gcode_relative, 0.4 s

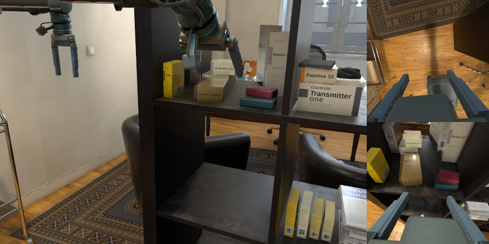R 624 -500 1204, 76 4 -65, 6 -100 0, 80. L 794 169 1120, 0 0 -100, 0 -100 0, 80. Camera -14 -758 1308, 84 45 -31, 48 -88 0

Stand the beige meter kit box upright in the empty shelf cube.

T1 G91 G1 X54.9 Y-14.0 Z54.4 A0.9 B-15.4 C1.7 S80.0
